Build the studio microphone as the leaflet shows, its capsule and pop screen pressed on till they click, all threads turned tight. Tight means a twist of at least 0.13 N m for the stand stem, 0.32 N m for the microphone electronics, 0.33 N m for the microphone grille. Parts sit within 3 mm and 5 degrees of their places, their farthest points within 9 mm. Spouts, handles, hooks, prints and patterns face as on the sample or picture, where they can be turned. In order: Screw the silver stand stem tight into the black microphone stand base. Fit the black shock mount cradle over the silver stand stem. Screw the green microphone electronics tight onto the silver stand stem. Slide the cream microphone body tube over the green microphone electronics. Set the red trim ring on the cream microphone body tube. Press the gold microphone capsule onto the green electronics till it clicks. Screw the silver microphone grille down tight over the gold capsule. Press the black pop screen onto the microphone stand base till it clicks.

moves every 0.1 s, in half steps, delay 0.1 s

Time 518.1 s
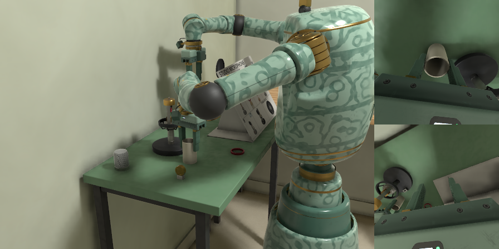C519 R507579614500600500557500582053e557529665 L499620532501600500424500565047e512559462

L519430518
L534426536
L534426551
L527426560
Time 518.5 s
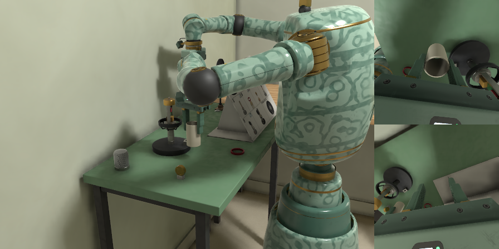C519 R507579614500600500557500582053e557529665 L504604538500600501424500564047e509550465

L521426563
L512426563
L498424559500500500500
L483422555e493450559
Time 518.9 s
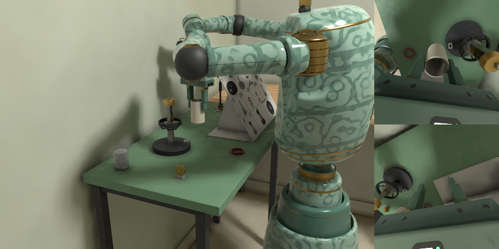C519 R507579614500600500557500582053e557529665 L507588552500600500424500565047e504538478

L467422547
L455424540
L445430535
L441442534
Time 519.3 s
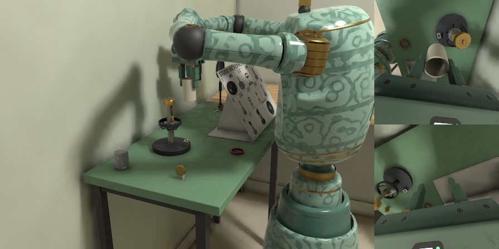C519 R507579614500600500557500582053e557529665 L499571562501600500424501565047e503527489

L444472528499500501500
L453498520
L471508510
hold
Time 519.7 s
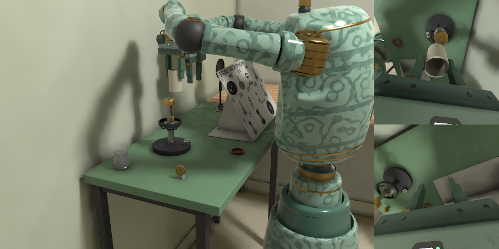C519 R507579614500600500557500582053e557529665 L488566568501600500424501565047e504523498

hold
hold
hold
hold
L489504486
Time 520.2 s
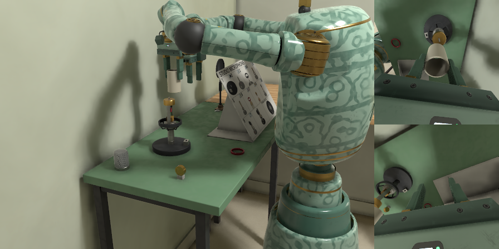C519 R507579614500600500557500582053e557529665 L487567568501600500424501565047e504524499

L478510474501500501500
L477516475
L482518481
L490514490
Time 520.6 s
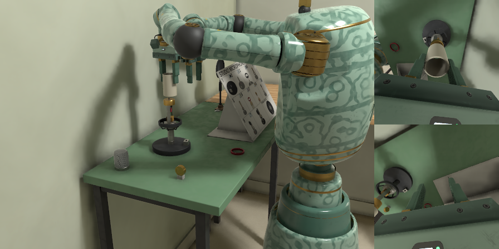C519 R507579614500600500558500582053e557529665 L483570563500600500424500565047e503526495

L500512497
L503508500
L503508500
L501510499
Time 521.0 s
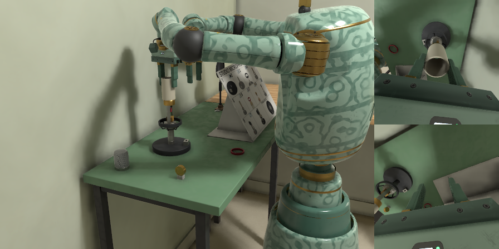C519 R507579614500600500558500582053e557529665 L482573562500600500424500565047e503529494

L501510499
hold
L501500501
hold
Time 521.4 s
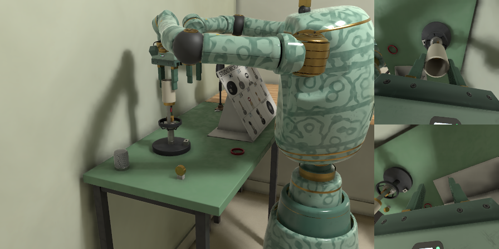C519 R507579614500600500557500582053e557529665 L482574562500600500424500565047e502530494

hold
L501522499
L501546499
L500556500
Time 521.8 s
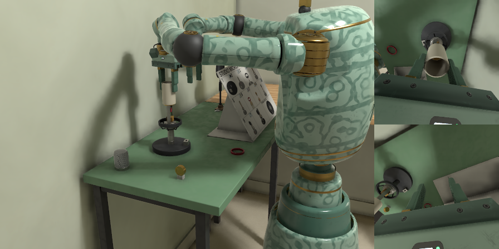C519 R507579614499600500557500582053e557529665 L482578562500600500424500565047e502531494

L500556500
L501556501e501548499
L501552501
L501534501
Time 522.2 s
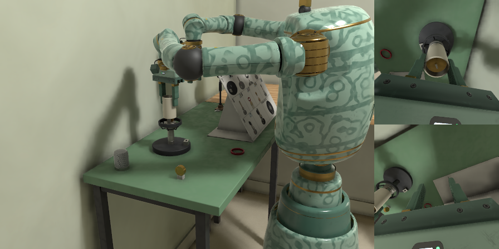C519 R507579614499600500557500582053e557529665 L482591562500600500424500565047e502541493

L501518501
L501510501
L501508501
L500504503
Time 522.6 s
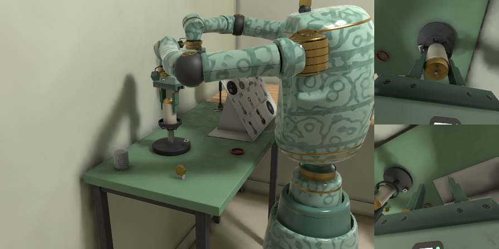C519 R507579614500600500557500582053e557529665 L482595562500600500424500565047e503545493

hold
hold
hold
L501502501500500500517
hold
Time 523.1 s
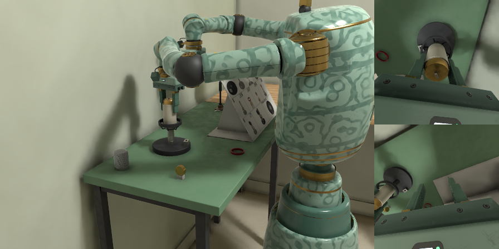C519 R507579614500600500557500582053e557529665 L482596562500600500424500564048e503545493

hold
hold
hold
L500498500
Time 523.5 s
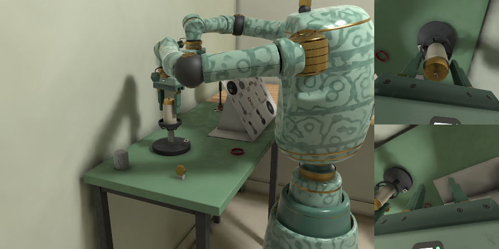C519 R507579614500600500558500582053e557529665 L482596562500600500424500565064e503546494

hold
hold
hold
L501460499
L504424502500500500511
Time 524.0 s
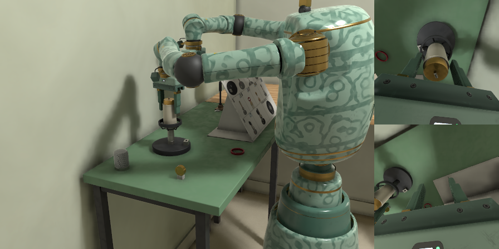C519 R507579614500600500557500582053e557529665 L482595562500600500424500565064e503546494

L515412513
L530422524
L559470527
L583522526
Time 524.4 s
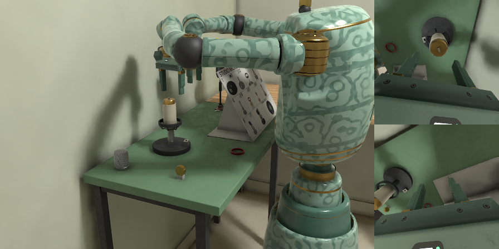C519 R507579614500600500558500582053e557529665 L487578566500600500424500564075e502533496

L591552521
L590562514
L588566505
L585568494
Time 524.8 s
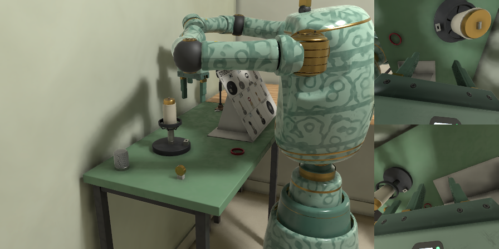C519 R507579614500600500557500582053e557529665 L506590570500600500424500564075e502537498

L581570481e502550493
L576570470
L571570458
L568568450501502499500
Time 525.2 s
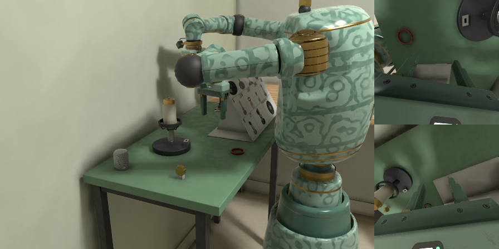C519 R507579614500600500557500582053e557529665 L524606565499600500424500564075e503547497

L565564444
L561558442
L552542448e511540471
L544526456
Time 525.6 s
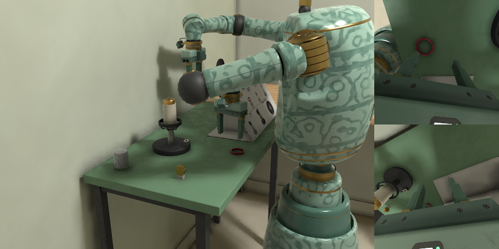C519 R507579614500600500557500582053e557529665 L538619553500600501424500565075e505557490

L525512474
hold
hold
hold
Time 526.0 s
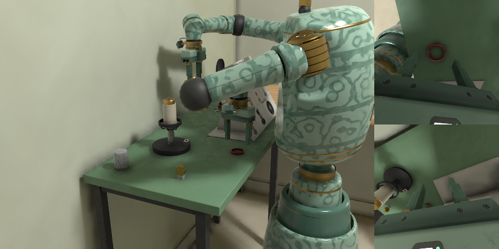C519 R507579614499600500558500582053e557529665 L542622549500600500424500565075e506561487

L501510499
L502522496
L502530496
L500532500
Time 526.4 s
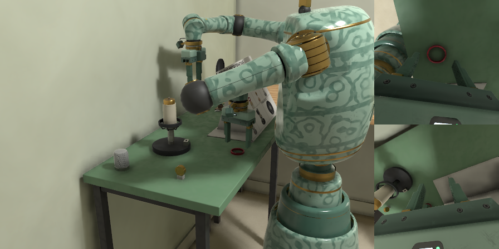C519 R507579614500600500557500582053e557529665 L542625548500600500424500565075e506563486

L501528501
L501522501
L500516500
L500508500
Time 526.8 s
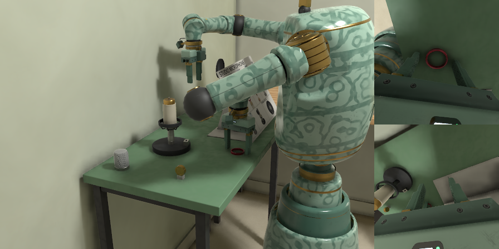C519 R507579614500600500557500582053e557529665 L542631548500600500424500565075e508567485

hold
hold
L501500499500498500471
hold
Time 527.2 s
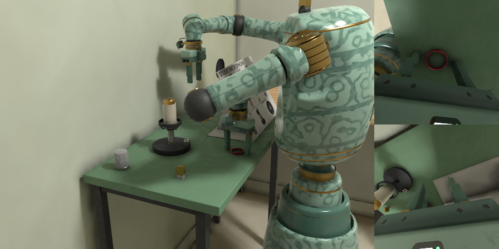C519 R507579614500600500557500582053e557529665 L542632548500600500424500565073e508568485

L500498500500500500500
hold
hold
hold
L501472499
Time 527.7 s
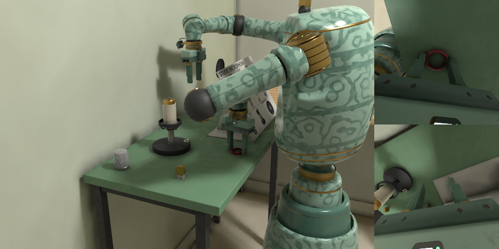C519 R507579614500600500557500582053e557529665 L542632548500600500424500565048e508568485

L497444500
L474434508
L450432514e486448494
L434432515
